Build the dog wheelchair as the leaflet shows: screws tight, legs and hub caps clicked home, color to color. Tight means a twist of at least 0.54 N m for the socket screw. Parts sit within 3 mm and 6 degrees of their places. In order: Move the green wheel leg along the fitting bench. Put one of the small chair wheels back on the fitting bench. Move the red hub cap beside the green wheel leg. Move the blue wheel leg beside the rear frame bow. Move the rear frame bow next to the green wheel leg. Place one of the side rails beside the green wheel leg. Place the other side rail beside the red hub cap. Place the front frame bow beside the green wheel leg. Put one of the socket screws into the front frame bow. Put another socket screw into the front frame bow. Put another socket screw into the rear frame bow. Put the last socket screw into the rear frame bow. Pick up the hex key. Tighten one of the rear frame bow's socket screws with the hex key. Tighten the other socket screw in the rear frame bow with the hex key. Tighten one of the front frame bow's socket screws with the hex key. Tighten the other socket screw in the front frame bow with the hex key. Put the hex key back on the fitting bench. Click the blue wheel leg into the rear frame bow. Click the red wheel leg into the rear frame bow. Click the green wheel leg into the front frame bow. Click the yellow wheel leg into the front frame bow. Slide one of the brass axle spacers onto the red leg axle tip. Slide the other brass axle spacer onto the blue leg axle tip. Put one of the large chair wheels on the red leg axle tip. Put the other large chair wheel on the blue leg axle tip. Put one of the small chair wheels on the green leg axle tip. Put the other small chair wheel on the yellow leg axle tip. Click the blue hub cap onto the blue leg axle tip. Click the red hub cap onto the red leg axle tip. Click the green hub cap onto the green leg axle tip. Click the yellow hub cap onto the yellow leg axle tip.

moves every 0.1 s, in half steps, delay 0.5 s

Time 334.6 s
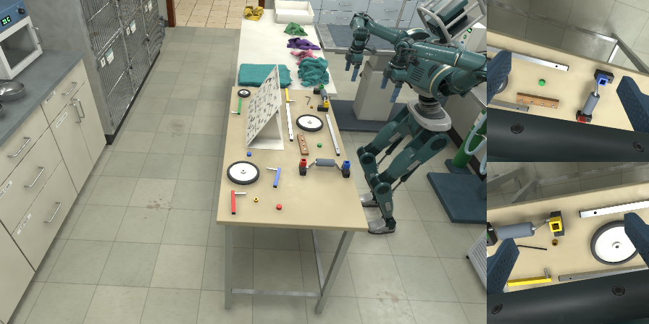C541 R650702665501600500504500400110e667655737 L667682582500600500505500400110e726625535

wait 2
L497500500501500501500
L494498500503500506500
L490496498506502509500e511500497
L484496498507502513500e516500496
L480494497507502516500e518504493
L477492497510504519500e521506490
L472488497512504521500e526508489
L469484497512506527500e528510489
L465480495512506530500e533512488
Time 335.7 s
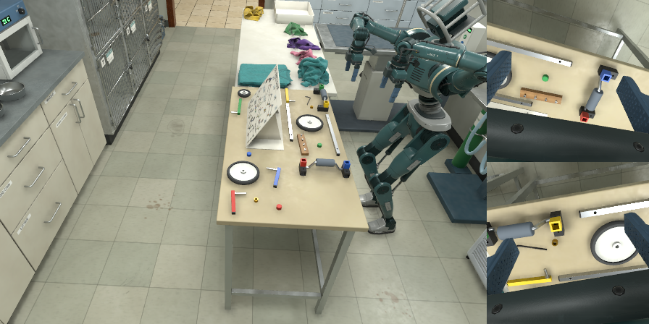C541 R650702665501600500504500400110e667655737 L664682581493600504503504400110e728625534

L463476494514508534500e534514486
L460470494515508538500e537518484
L458462494515510541500e537522484
L458454494514510545500e536528482
L459448492512510550500e537532481
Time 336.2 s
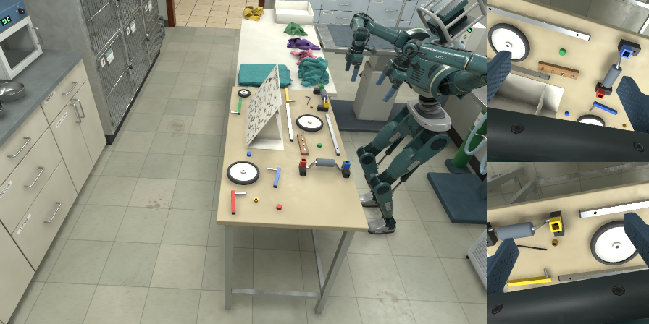C541 R649702665501600500504500400110e667655737 L657678580473595514497514401110e735627532

L462440492512512552500e537534481
L465432492512512555500e533538482
L469424494510510560500e531540483
L475416494509510564500e527546482
L482408493508510568500e521550482
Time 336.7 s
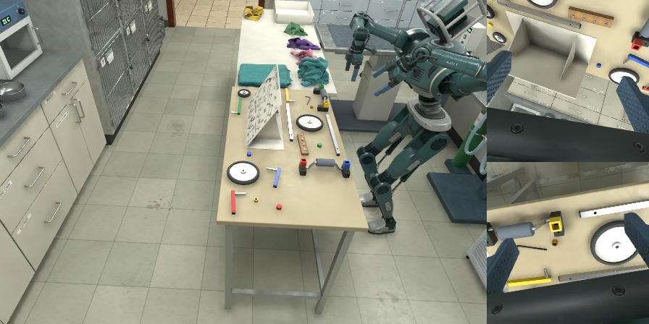C541 R649702665501600500504500400110e667655737 L646667578440574530480522405110e745634527

L492404491503510572500e517552483
L502402490496506573500
L510400490489504578500
L518402493479500582500
Re499500501 L527408499468496587500e483550488
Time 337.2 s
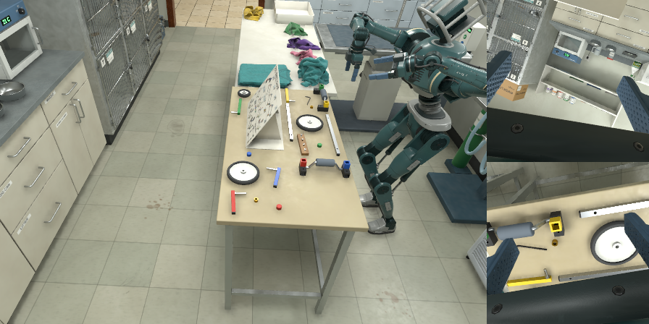C541 R650702665501600500504500400110e667655737 L638643576413522543458510410110e752646522

Re499500501 L535422508459492584500e476550490
L539436518456492581500e470544490
L543448527454490579500e470532493
L549460542452490577500e465526495
L553472552451490579500
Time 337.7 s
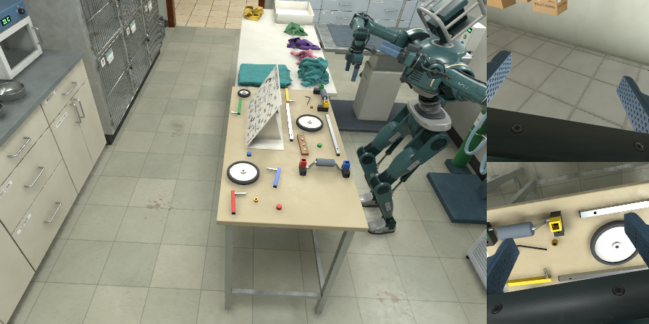C541 R650702665501600500504500400110e668655737 L642618575419465547467460415110e752660518

L559484563451492581500
L567498577449494586500e450520501
Re501496499 L571514587446498588500e452506502
L571532590446500588500e455496505
Re500506500 L575552597439504598500e448490506
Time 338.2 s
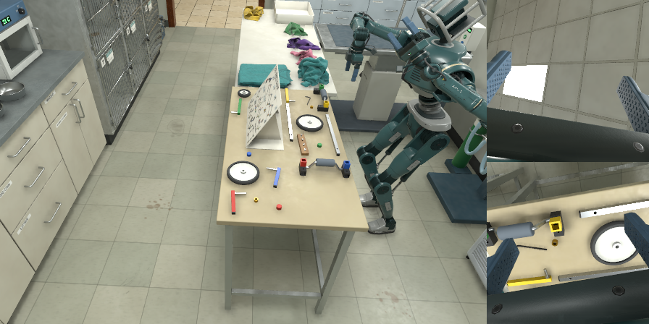C541 R650702665501600500504500400110e668655737 L654607584447442562514422439110e743669517

L564570589444508591500e452482511
L554584576444510586500e456482509
L544596566444512583500e456478512
L533606554442514581500e462470512
L519610537441518577500e467462512
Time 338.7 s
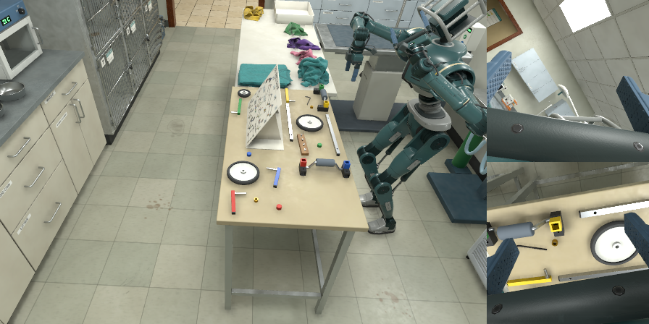C541 R650702665501600500504500400110e667655737 L672612607492455589577440477110e730670517

L507610518440520573500e469462514
L493606501441520568500e476458515
L482600487441520563500e481456515
L474590473440520559500e483456517
L465578461440518553500e486456517
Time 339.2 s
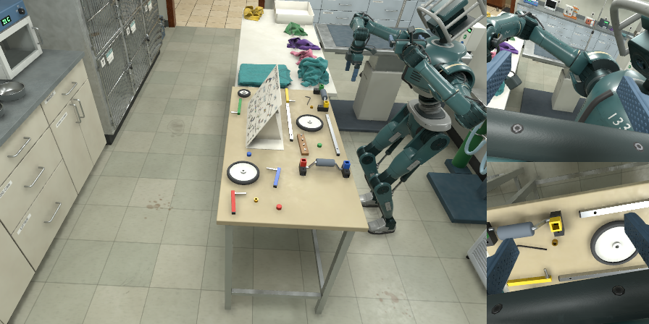C541 R649702665501600500504500400110e667655737 L683641624520519596597507479110e719663521

L458564449440518550500e491454517
L457550441441516543500e497456517
L456536437443514539500e500458517
L457522436446512533500e501460516
L458510434450508529500e504462516
